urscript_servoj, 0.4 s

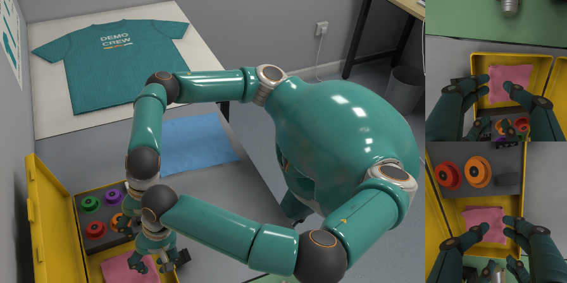R joints 129 44 -77 80 -88 89 72, 605 -27 873, 17 2 -99, -98 13 -16, 22, tips 0 -20 146, 12 19 147, -12 19 146. L joints 137 51 -92 82 -76 79 53, 612 69 873, 15 -5 -99, 98 -11 16, 23, tips 0 21 145, 12 -19 147, -12 -19 147. Torso joints 309. Base. Camera 696 507 1689, -35 -63 -70, -88 48 0
servoj([2.2477, 0.7652, -1.3413, 1.3965, -1.5286, 1.5518, 1.2649]) # right
rq_move(210) # right
set_thumb([0.000, -0.020, 0.146]) # right
set_index([0.012, 0.019, 0.147]) # right
set_middle([-0.012, 0.019, 0.146]) # right
servoj([2.3884, 0.8859, -1.6131, 1.4329, -1.3318, 1.3747, 0.9230]) # left
rq_move(209) # left
set_thumb([0.000, 0.021, 0.145]) # left
set_index([0.012, -0.019, 0.147]) # left
set_middle([-0.012, -0.019, 0.147]) # left
set_torso([0.309])
set_base([0.000, 0.000, 0.0000])

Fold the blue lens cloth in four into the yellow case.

servoj([2.2810, 0.7868, -1.3121, 1.3764, -1.4648, 1.6192, 1.2358]) # right
set_thumb([0.000, -0.021, 0.145]) # right
set_middle([-0.012, 0.020, 0.146]) # right
servoj([2.4174, 0.9051, -1.5869, 1.3960, -1.2721, 1.4552, 0.8753]) # left
rq_move(208) # left
set_thumb([0.000, 0.020, 0.145]) # left
set_middle([-0.012, -0.020, 0.146]) # left
